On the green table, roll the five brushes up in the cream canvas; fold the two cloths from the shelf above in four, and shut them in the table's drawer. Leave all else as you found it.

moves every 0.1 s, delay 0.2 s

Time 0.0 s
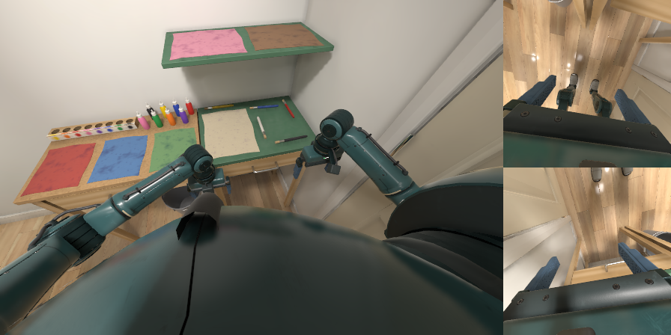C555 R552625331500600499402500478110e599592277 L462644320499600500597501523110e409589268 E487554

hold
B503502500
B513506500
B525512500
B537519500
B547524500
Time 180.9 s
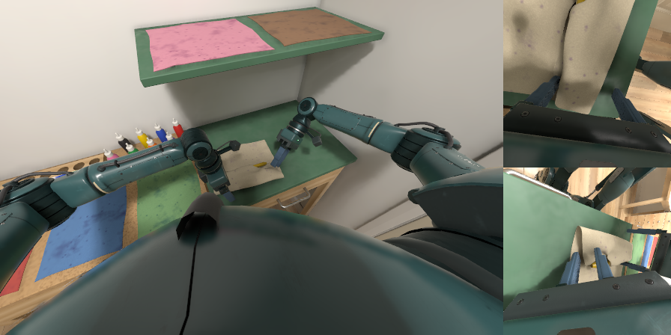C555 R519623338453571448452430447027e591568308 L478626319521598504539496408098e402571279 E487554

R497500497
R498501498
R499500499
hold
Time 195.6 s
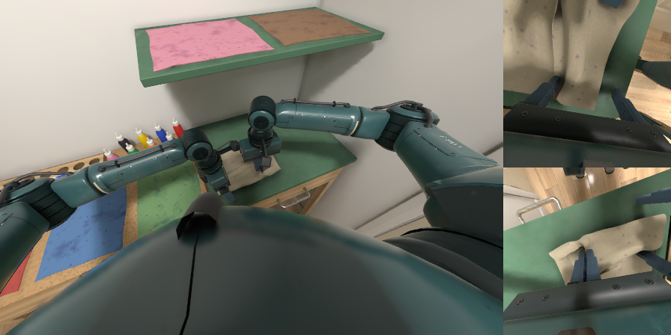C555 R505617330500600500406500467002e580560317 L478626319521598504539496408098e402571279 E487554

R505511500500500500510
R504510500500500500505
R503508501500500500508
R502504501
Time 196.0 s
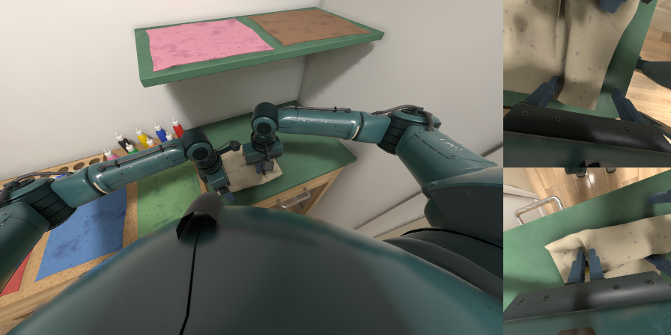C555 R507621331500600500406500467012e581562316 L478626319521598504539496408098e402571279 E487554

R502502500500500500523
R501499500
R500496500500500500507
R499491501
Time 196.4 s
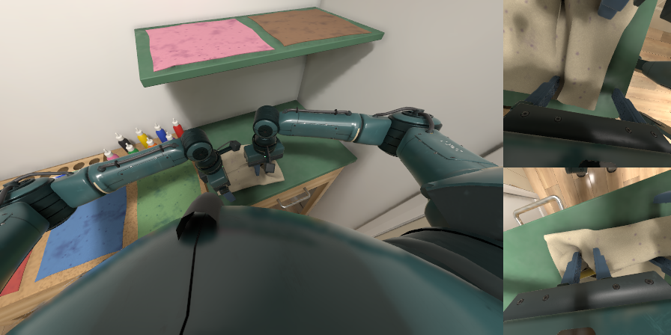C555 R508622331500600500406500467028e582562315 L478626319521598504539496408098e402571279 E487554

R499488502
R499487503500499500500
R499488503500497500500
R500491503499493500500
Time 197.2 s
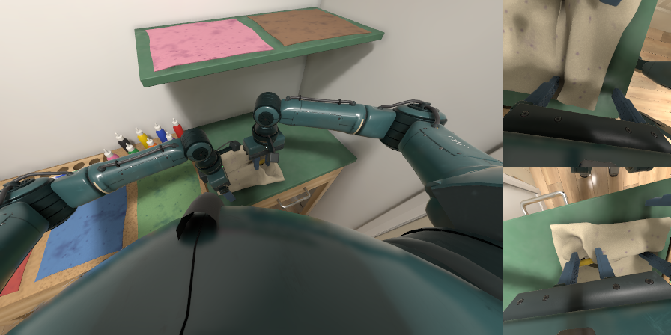C555 R508615333499600499410498456031e582559317 L478626319521598504539496408098e402571279 E487554

R500500505498483501500
R500499505498483502500
R500499505499483502500
R501499505499484502500
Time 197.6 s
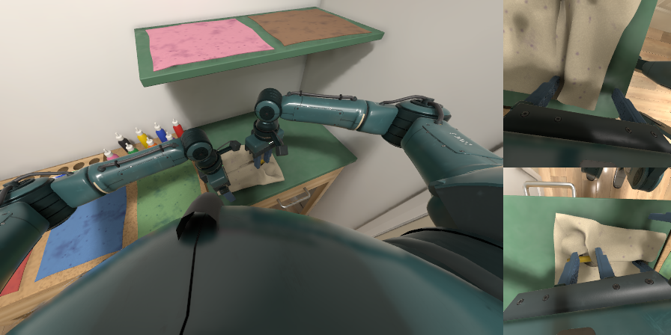C555 R507614334497600495424494436031e582557317 L478626319521598504539496408098e402571279 E487554

R500499505498484502500
R500499505498484501500
R500500504498483501500
R500500504498483502500
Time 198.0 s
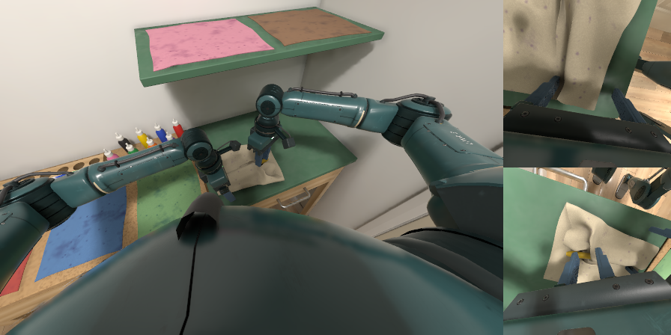C555 R508614337495600492442490419031e582557317 L478626319521598504539496408098e402571279 E487554

R500499505499483502500
R500499505499483502500
R501499505498483502500
R501499505498484502500
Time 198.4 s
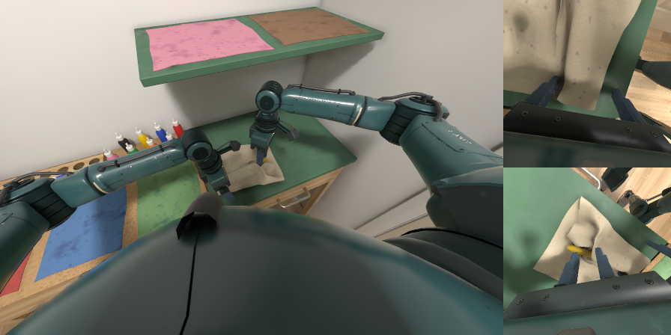C555 R508614338495599488464487408031e581556318 L478626319521598504539496408098e402571279 E487554

R500499504498484501500
R500500505498483501500
R501500505499483502500
R501499505499484502500
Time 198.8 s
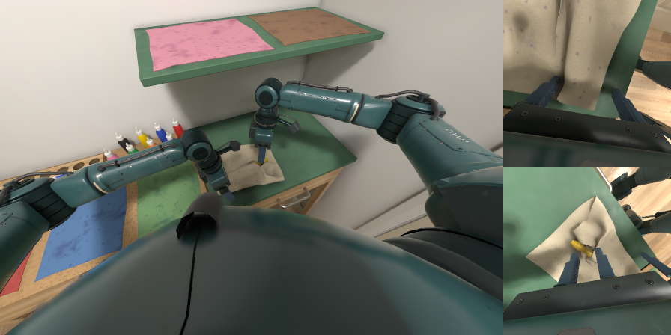C555 R508613340496599484488484402031e579556319 L478626319521598504539496408098e402571279 E487554

R501499505498484502500
R500499505498483502500e494496503
R501500504498483501500e494495503
R501499504498484501500
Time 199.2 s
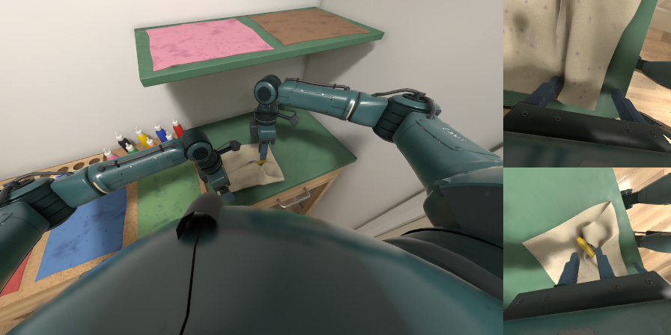C555 R508613343497598481512481403031e577556319 L478626319521598504539496408098e402571279 E487554

R500499505499486502500
R500499504499489502500
R500500502499492501500
hold
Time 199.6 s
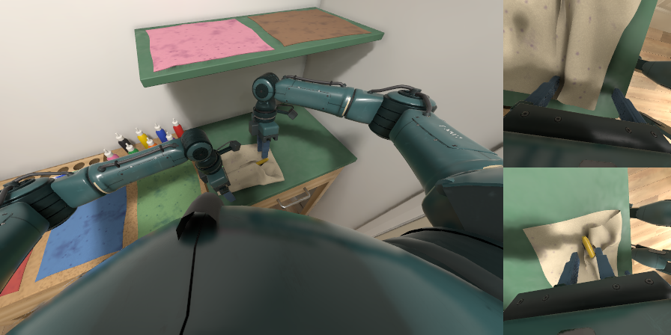C555 R508613344500598478534480408031e575554321 L478626319521598504539496408098e402571279 E487554

hold
hold
R501501500501499499497
R500503499501498499500
R500505498500497499497
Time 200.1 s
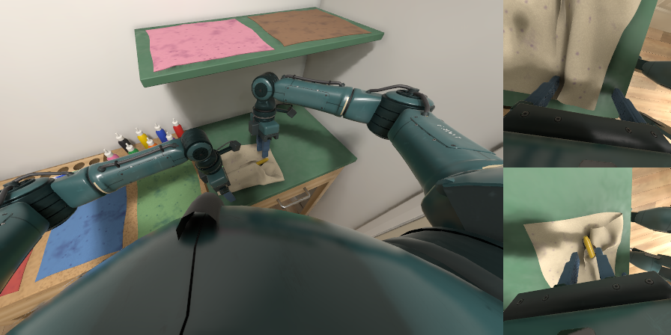C555 R508613345500597477539479410031e574554321 L478626319521598504539496408098e402571279 E487554

R500506497500496499500
R500506497501496499500
R499506497501496499500
R499505498500497499500
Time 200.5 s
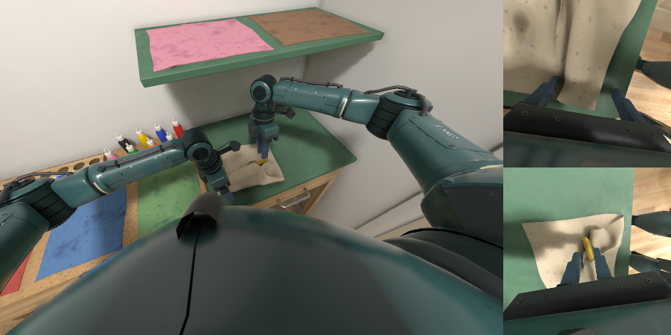C555 R509614344503598478542479412025e574555321 L478626319521598504539496408098e402571279 E487554

R499505498500497499500
R500505498501497500500
R500506498501498500500
R501506499500499500500
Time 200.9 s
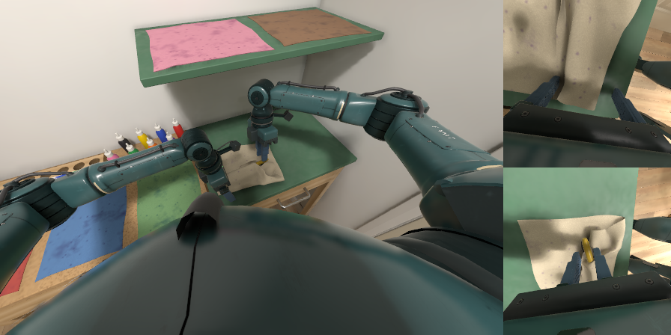C555 R508617343505598479546479414025e573556321 L478626319521598504539496408098e402571279 E487554

R500506498500499500500
R500506498
R500506499
R500506500
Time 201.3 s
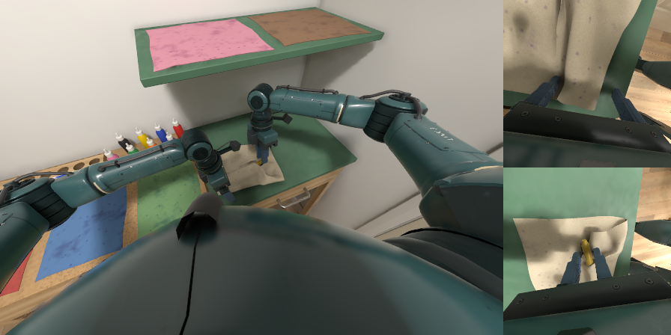C555 R508619342506598480549480415025e573557320 L478626319521598504539496408098e402571279 E487554

R500506499
R501505499
R501504499
hold
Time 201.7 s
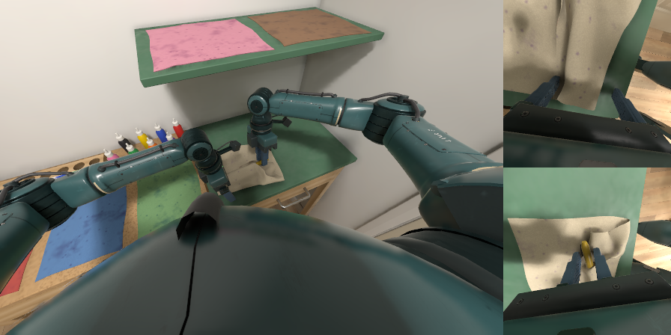C555 R508621341506598480549480415025e573558320 L478626319521598504539496408098e402571279 E487554

hold
R499500500500500500495
hold
hold
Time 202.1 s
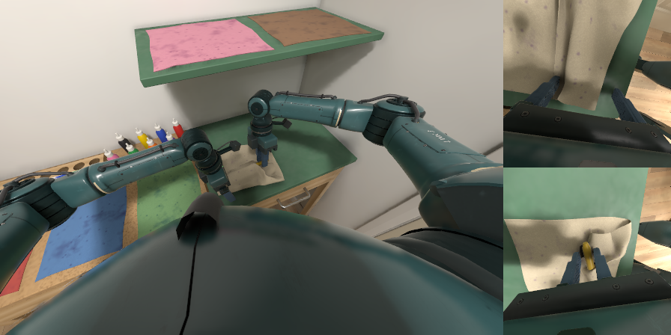C555 R509622341506598480549480415025e573558320 L478626319521598504539496408098e402571279 E487554

R500500500500500500495
hold
R500500500500500500495
hold
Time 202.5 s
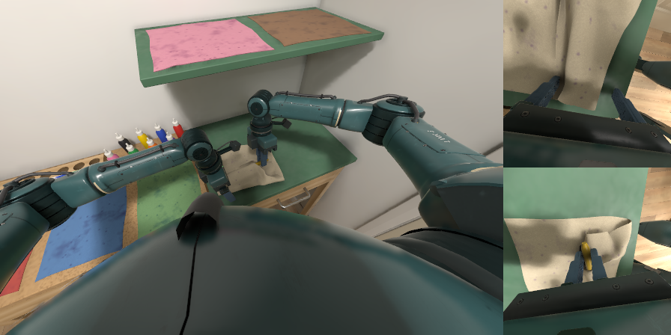C555 R508622341506598480549480415015e573558320 L478626319521598504539496408098e402571279 E487554

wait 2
R500501501500500500496
hold
R500500500
R500500500500500500504
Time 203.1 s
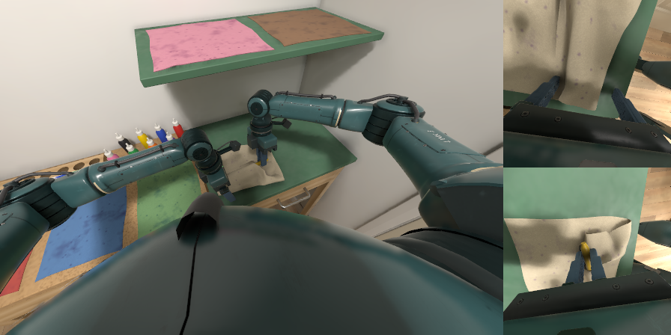C555 R508623341506598480549480415013e573558320 L478626319521598504539496408098e402571279 E487554

hold
hold
R501500500
R502500501
R503500502
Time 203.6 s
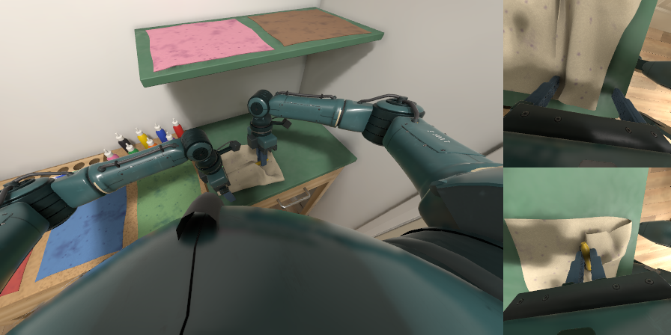C555 R508622341506598480549480415013e573558320 L478626319521598504539496408098e402571279 E487554

R503500502
R504500502
R505500503
R505500503
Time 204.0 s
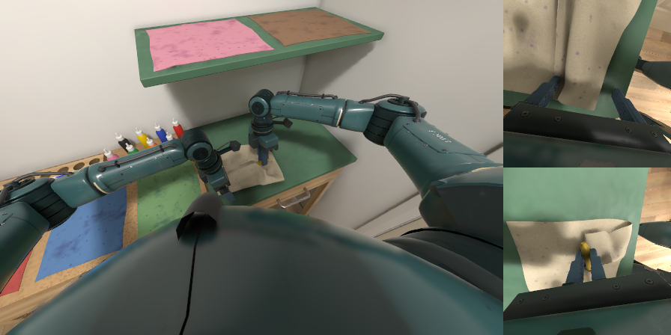C555 R510622342506598480549480415013e574558320 L478626319521598504539496408098e402571279 E487554

R505500503
R505500503
R505500503
R505500503
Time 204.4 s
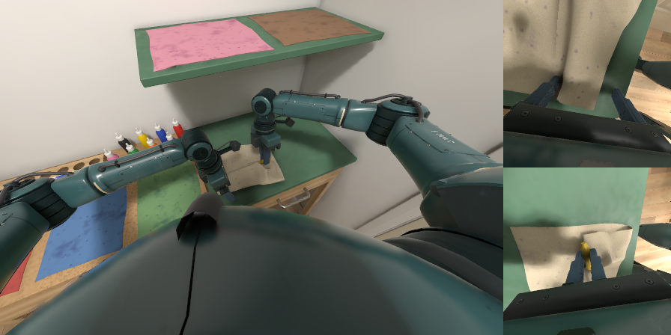C555 R512622343506598480549480415013e575558319 L478626319521598504539496408098e402571279 E487554

R505500503
R505500503
R505500503
R505500503
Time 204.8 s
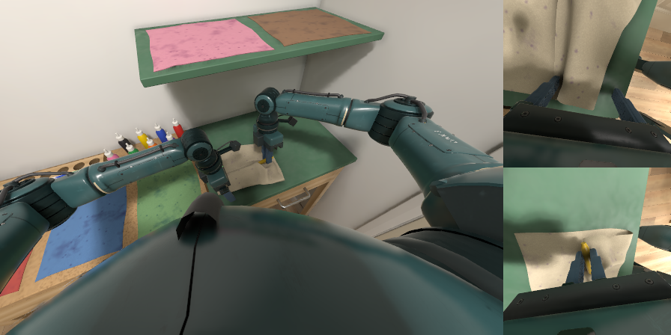C555 R514622344506598480549480415013e576558319 L478626319521598504539496408098e402571279 E487554

R505500503
R505500503
R505500503
R504500502
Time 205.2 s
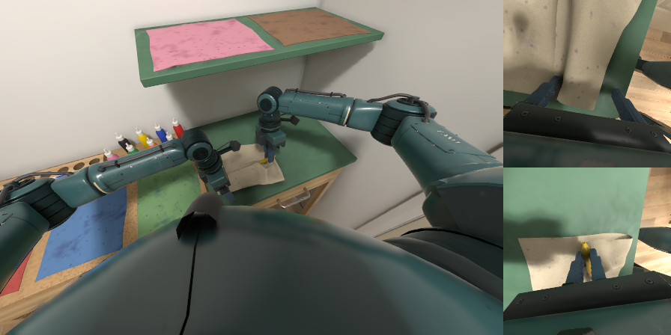C555 R516622345506598480549480415013e577557319 L478626319521598504539496408098e402571279 E487554

R502500502
R501500501
hold
hold
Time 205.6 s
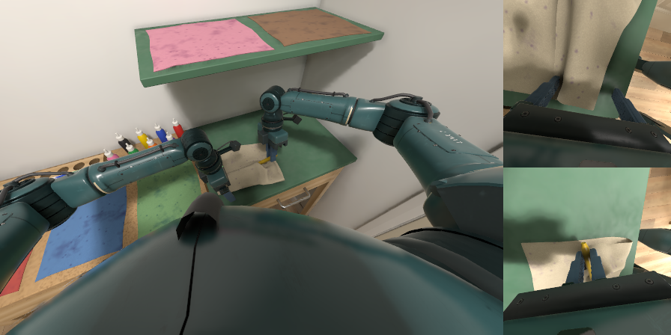C555 R517622346506598480549480415013e578557319 L478626319521598504539496408098e402571279 E487554

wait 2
R501500501
R503500502
R505500503
R506500503
R506500503
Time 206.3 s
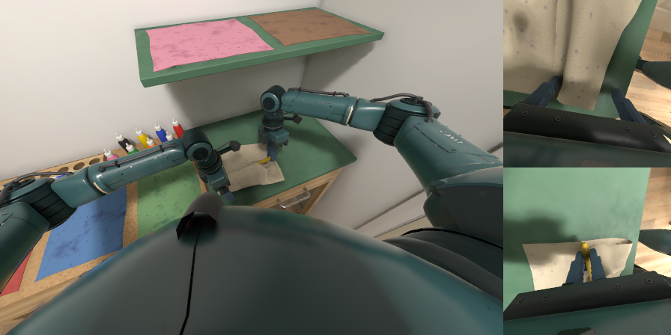C555 R518622347506598480549480415013e578557319 L478626319521598504539496408098e402571279 E487554

R505500503
R505500503
R505500503
R506499503
